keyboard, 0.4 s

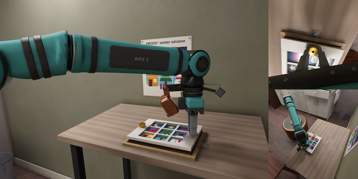R 180 275 610, 0 100 0, -8 0 -100, 24. Camera 326, -1 20 98, 100 6 0

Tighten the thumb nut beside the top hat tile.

> w1 e48 x13
